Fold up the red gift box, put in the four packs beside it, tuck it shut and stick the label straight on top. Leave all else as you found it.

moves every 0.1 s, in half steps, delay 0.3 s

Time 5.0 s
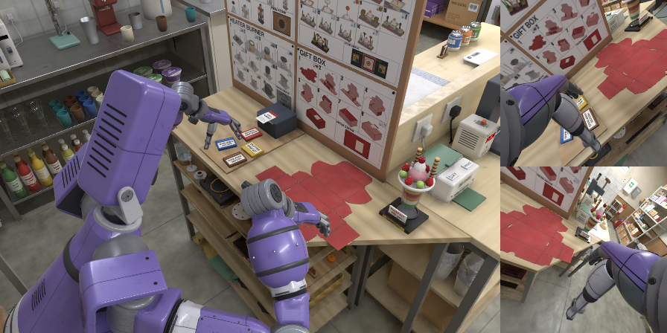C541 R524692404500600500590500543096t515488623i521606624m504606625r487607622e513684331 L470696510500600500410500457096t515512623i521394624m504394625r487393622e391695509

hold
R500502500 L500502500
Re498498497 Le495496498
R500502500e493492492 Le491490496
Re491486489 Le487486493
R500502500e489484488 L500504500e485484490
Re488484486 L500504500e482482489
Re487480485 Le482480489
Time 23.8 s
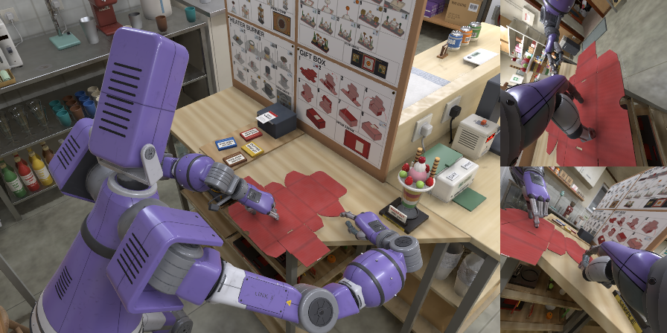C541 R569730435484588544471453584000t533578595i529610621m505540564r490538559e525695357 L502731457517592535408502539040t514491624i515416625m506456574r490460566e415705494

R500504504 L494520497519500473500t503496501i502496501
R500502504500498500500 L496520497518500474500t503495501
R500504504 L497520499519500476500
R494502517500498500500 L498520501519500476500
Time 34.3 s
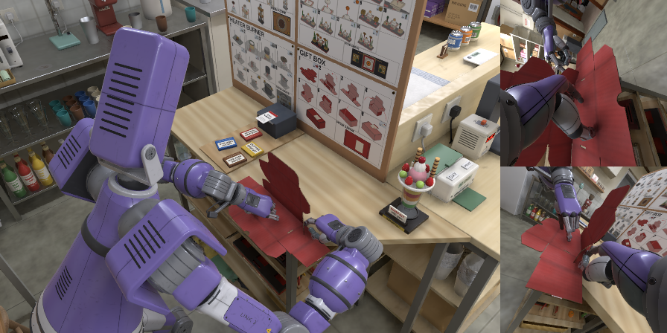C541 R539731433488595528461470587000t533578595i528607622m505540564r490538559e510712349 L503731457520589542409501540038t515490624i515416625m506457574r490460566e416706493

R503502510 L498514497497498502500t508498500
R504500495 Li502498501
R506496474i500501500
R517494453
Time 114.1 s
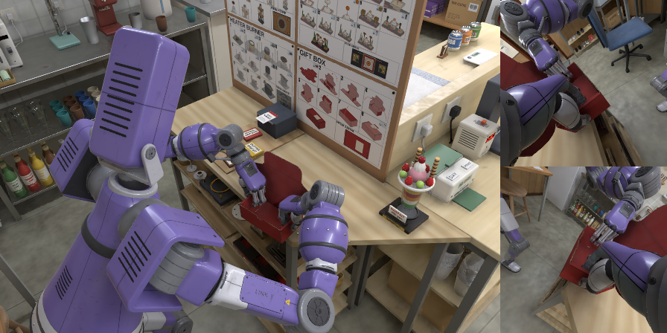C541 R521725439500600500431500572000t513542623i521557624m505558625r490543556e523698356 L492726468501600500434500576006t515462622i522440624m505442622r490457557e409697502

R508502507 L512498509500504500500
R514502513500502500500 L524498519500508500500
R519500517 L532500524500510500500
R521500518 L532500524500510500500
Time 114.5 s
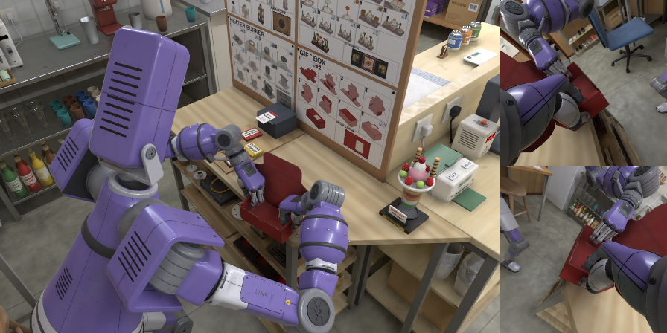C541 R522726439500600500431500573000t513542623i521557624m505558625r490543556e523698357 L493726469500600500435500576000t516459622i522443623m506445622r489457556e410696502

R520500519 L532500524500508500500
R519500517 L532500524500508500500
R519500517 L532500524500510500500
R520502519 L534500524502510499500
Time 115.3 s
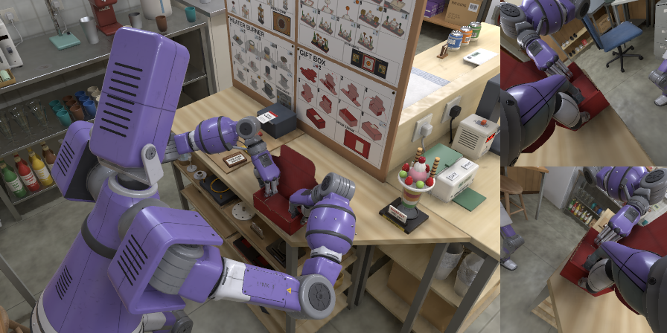C541 R531726446500600499432500573000t514542623i521557624m505557624r490543556e525695365 L505726479500600500445500584000t516460622i522443623m506445622r489456556e424693500

L505500502
R499500503499502498500
hold
hold
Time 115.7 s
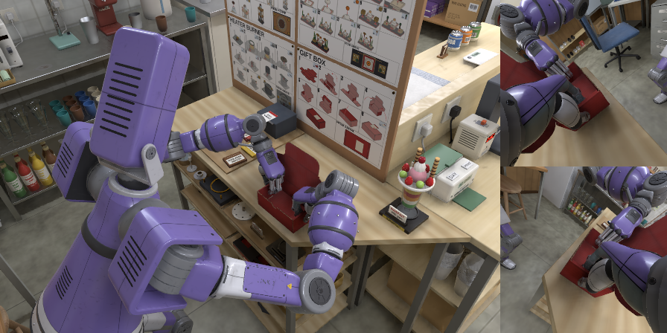C541 R532726447500600499432500573000t514542623i521558624m505557624r490543556e525695367 L508726481500600500448500585000t516460622i522443623m506445622r489456556e427692500

L502500499
hold
Lt502472486i499513495m499510495
L500504500499496498500t501477489i499511496m499508496
L499510498499492498500t501480491i499509497m499506497
L499516498t500482493i498508498m499505498
L499520498497498499500t500484493i499507498
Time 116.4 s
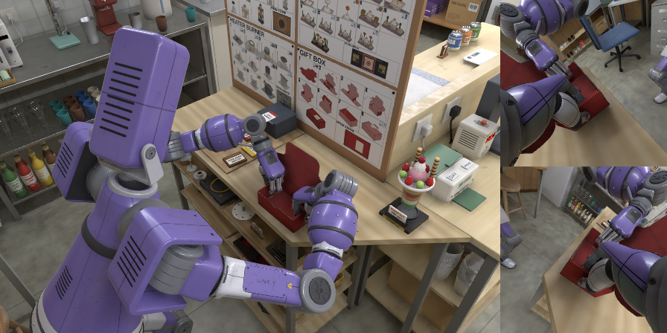C541 R532726448500600499432501574000t514542623i521558624m505557624r490543556e525695367 L508726481500600500448500585000t516460622i523443623m506445622r489456556e427692500

L497524499496500497500t500485494i499506498m500504498
L498528501496500497500t500486495
L500530500t502486495m500503499
L499528498i499506498
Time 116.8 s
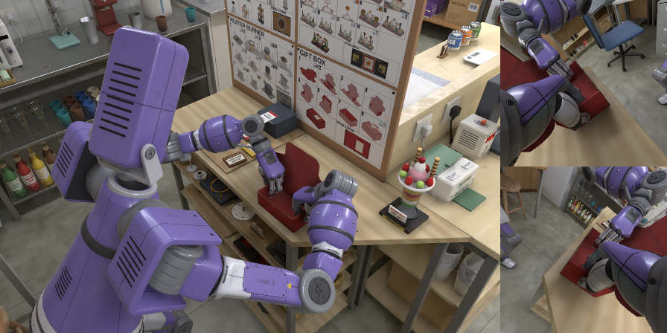C541 R532726447500600499433501574000t514542623i521558624m505557624r490543556e525695367 L508726481502600499445502583001t515460622i523444624m506445622r489456556e425693500

L499524498499500503500
L499526498
hold
Lt502486495i499505498m500502499
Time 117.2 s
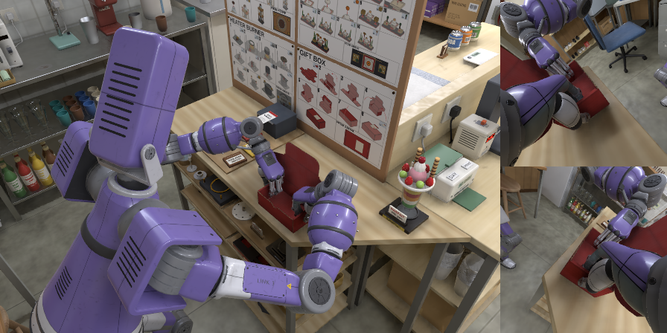C541 R532726447500600499433501574000t514542623i521558624m505557624r490543556e525695367 L508728481503600498445504583002t515461622i523444624m506445622r489456555e425694500

hold
hold
Rt504519492i500492497m500490495 L497510499t501493498i500502500m500501500
Rt500499500i500499500m500499500 L497498499t500499500i500500501m500500501
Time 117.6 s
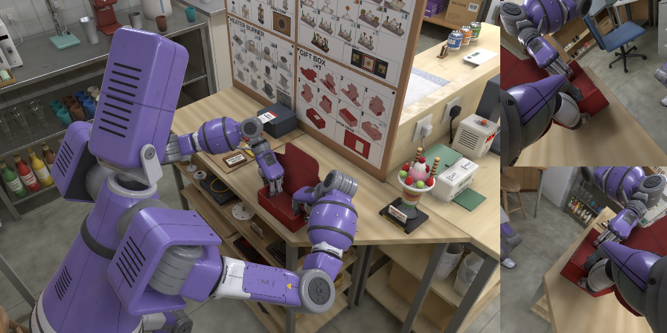C541 R532726447500600499433501574000t514542623i521558624m505557624r490543556e525695367 L508728481503600498445504583002t516461622i523444624m506445622r489456555e425694499

Ri500501500m500501500 L499496498t500501500i500499500m500499500
R500502500t500499500i499502500m500502500 Lt500501500i500499500m500499500
Rt500499500i499502500m500502500 Lt500502499i500498499m500498499
Ri500503500m500503500 Lt500502500i500497500m500497500
Rt500488500i501509500m500509500r500499504 Lt500509500i500493500m500492501r500502503
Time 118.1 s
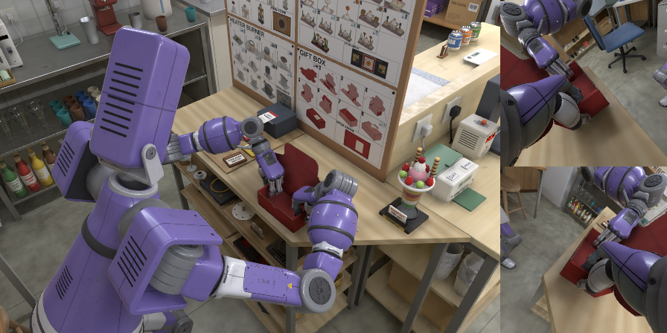C541 R532726448500600499432501574005t514539624i522559625m506558625r490543556e525695367 L508728481502600497445503583006t515463623i523442624m506444622r489456556e425694500

R500494500t501486500i502509500m500509500r500499505 L498492501t500509501i500493501m500492502r501503506e497492506
R500456500t501489500m500506500r500499505 L499460503i500494501m500493502r501503507e501478513
R502420495503502501500t501497501i501501501m501501501r500499505 L497426504500498500500t500504501i500496501m500496502r500501506
R512416468505512502500i501498501r500499505 L489414509499492498500t500508501i500492500m500492501r500500504
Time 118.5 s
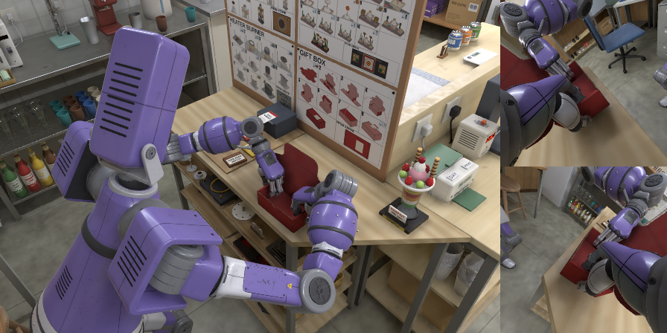C541 R532725448500600499432501574022t514530624i522567625m506566625r490542559e525695367 L508727481502600497445503583020t515470623i523436624m506436623r490458559e425693500

R523440439507524505500t500501500 L476428514499484498500t500513501i500487500m500487501r500500503
R531456421508532507500 L467446519498474497500t500515500i500485500m500484500
R533468412510534506500 L462468522496468497500t500511500m500489500
R533474412510534506500 L461480524496466497500
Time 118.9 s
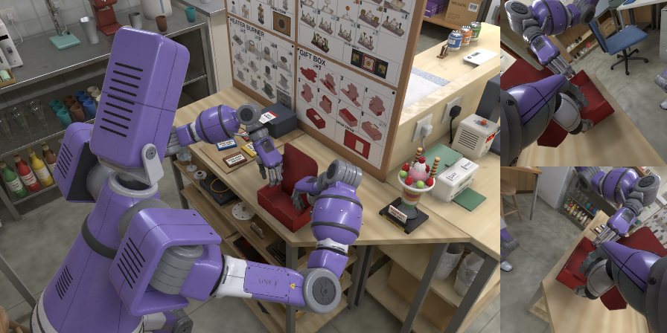C541 R535710442499600503439498579026t515527625i524567626m507567626r490540565e528691361 L505712482503600497440504580038t515480624i523426625m506427625r490460565e423688504

R533476415511534508500 L463480523496468497500
R531478421510532506500 L464482522497470499500
R525480433507526505500e479476418 L469486518497476499500
R516486452505518504500 L478490514497482499500
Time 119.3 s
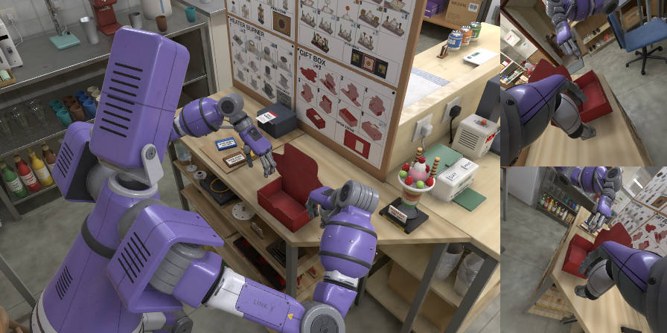C541 R541704424497599511461488591026t515527624i524567626m507567626r490540566e525689339 L497705487506600496423507563060t515490624i523416625m506416625r490460566e410687507

R509492472504510503500 L487494510499490498500
R507498487 L494498506500494500500
R504500495500502500500
hold
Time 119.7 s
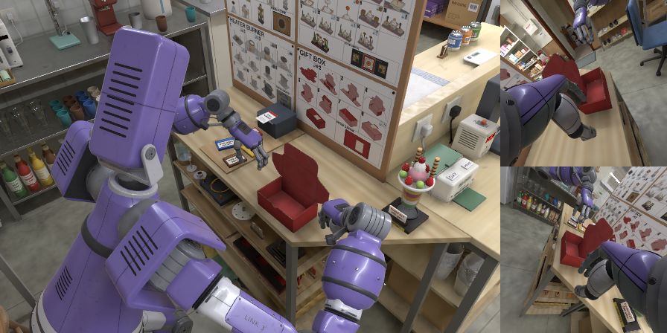C541 R545701413496599516475483595026t515527624i524567626m507567626r490540566e521686326 L492703490508600496415509552060t515491624i523416625m506416625r490460566e402686509

L500500500
R500500500
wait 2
Lt500502500i500496501m500499500r500500501
Lt500509501i499489501m499493501r500502513
Lt500516500i498484500m499485501r498488541
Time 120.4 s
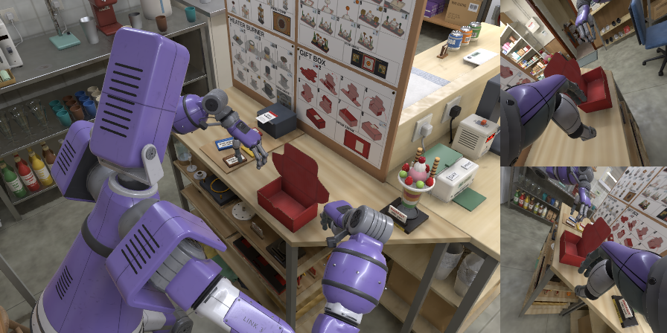C541 R546701413496599516476483595026t515527624i524567626m507567626r490540566e521685325 L492703490507600496414509551060t515491624i523416625m506416625r490460566e402686509

Lt500518499i498486499m498481500r497456553
Lt500513498i499490498m498485499r497439540
Li499495499m499492499r500451514
Lr500473500
Lr500488498
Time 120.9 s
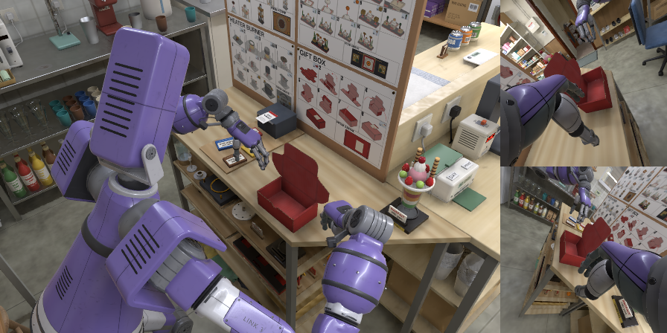C541 R546701413496599516476483595026t515527624i524567626m507567626r490540566e521685325 L492703490507600496414509551096t515509624i522398625m505398626r488435618e402686509

L494500501t500498501i500505501m500503500r500500499
L459502514t500492501i500508501m500508500r500509499
L422504528501498502500t500491502i500507501m500512500r500511499
L399506536502498503500t500493501i500505500m500511500r500504500
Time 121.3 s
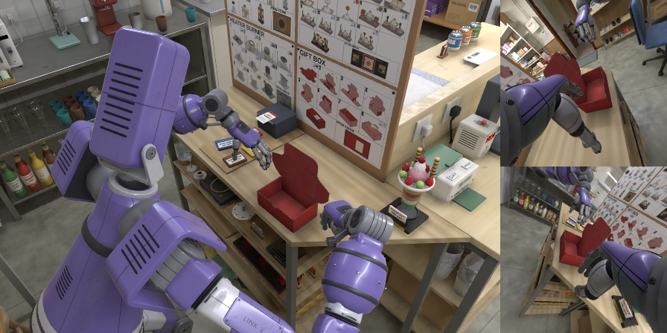C541 R546701413496599516476483595026t515527624i524567626m507567626r490540566e521685325 L492703490507600496415509551096t515512623i521395624m504394625r487395622e401685509

R499500498 L396506536502498503500i500504500m500505500r500503500
L401506535500500504500i500504500m500502500
L399506536501500506500m500501500e390418484
L401506535t500500499e394382479
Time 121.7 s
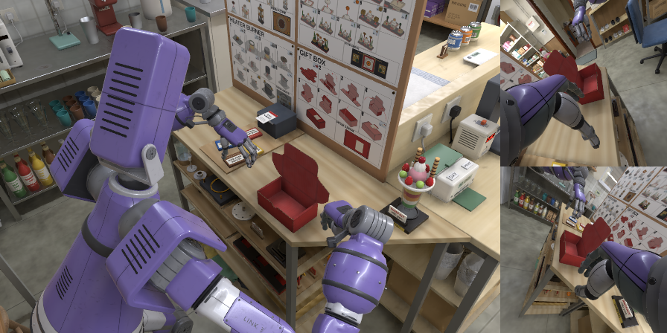C541 R545700413496599517476483595026t515527624i524567626m507567626r490540566e521685325 L476704496506600497414507550084t515504625i521404626m504406625r487405622e381680508

L403506532502498503500t500497500e414342473
L404506533502498503500t500496500e440324463
L402502537503498505500i500502500m500501500
L408504533t499500500i500501500m499500500
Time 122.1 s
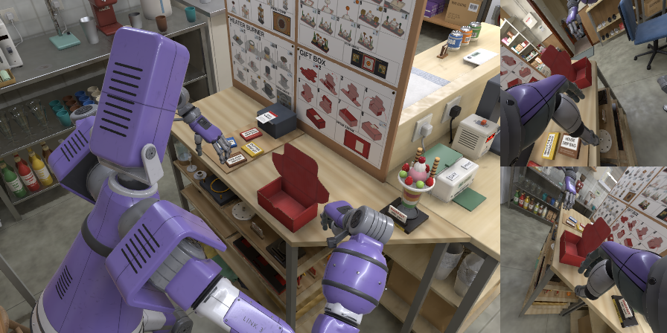C541 R546701413496599517476483595026t515527624i524567626m507567626r490540566e521685325 L455705503504600498414504550080t515502625i521407626m504408625r488407621e360656504

L420502529502498503500t500497500i500502500m500501500
L441504522t500499500i500499500m500499500
L464502513
L482502505t500501500
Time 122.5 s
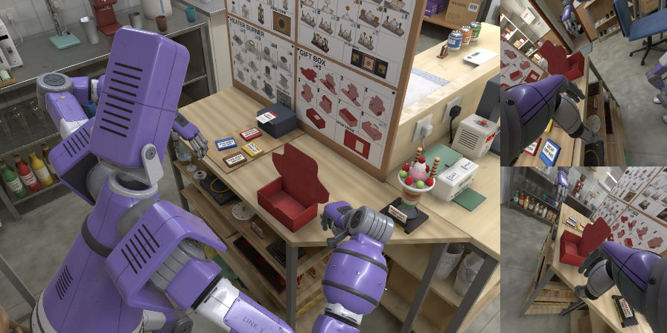C541 R546701413496599517476483595026t515527624i524567626m507567626r490540566e521685325 L436706510502600500413502549076t515499625i521409626m504408625r488407621e352632495

hold
hold
L500500500
hold
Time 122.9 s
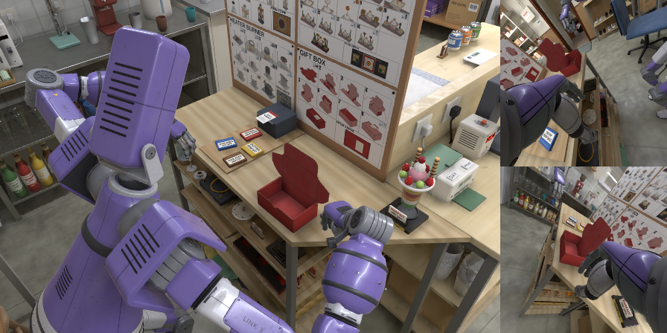C541 R546701413496599516476483595026t515527624i524567626m507567626r490540566e521685325 L429706512501600500413500549076t515498625i521408626m504407625r488407621e351630493

hold
B500501498
B500505490
B500512479
B500519466
B501524456
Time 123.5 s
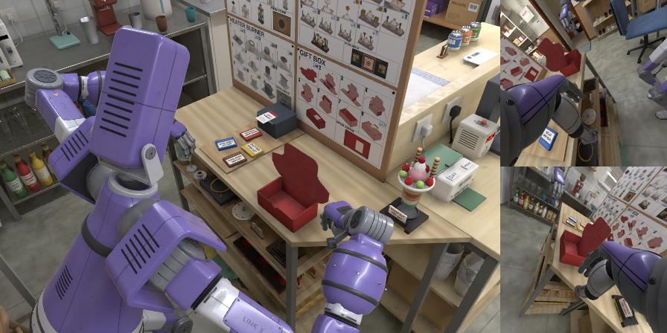C541 R546701412496599517477483596026t515527624i524567626m507567626r490540566e520685324 L430706513500600500413500550076t515499625i521408626m504407625r488407621e351630494

B501529447
B502533440
B502534437
B502535434
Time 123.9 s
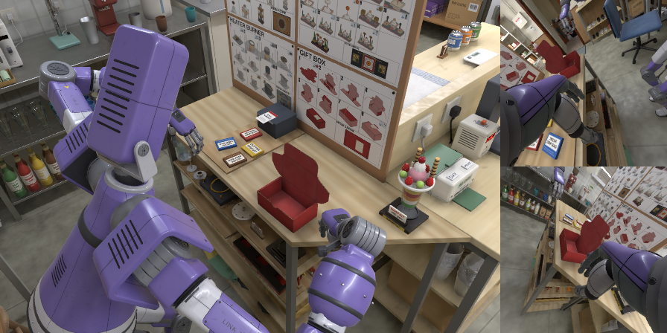C541 R542701404498599517488483598026t515527624i524567626m507567626r490540566e506685320 L439706518500600500420500560076t515499625i521408626m504407625r488407621e359630509

B502536433
B502535436
B502532442
B502527449
